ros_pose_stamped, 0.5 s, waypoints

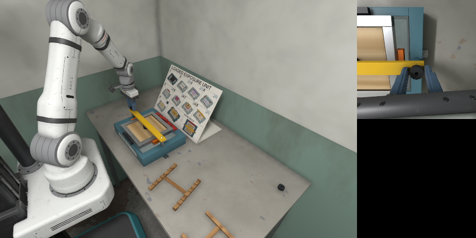R 408 325 123, 0 0 -100, -20 98 0, 31. Base. Camera 164 -589 735, 40 68 -61, 86 -52 -1
pose: {position: {x: 0.4079, y: 0.3254, z: 0.1226}, orientation: {x: -0.101, y: 0.995, z: 0.001, w: 0.001}}
gripper: {position: 0.0311}
base: {forward: 0.0000, left: 0.0000, turn_left: 0.000}

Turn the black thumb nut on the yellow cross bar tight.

pose: {position: {x: 0.4075, y: 0.3255, z: 0.1220}, orientation: {x: -0.597, y: 0.802, z: 0.002, w: 0.000}}
base: {forward: 0.0002, left: 0.0000, turn_left: 0.000}
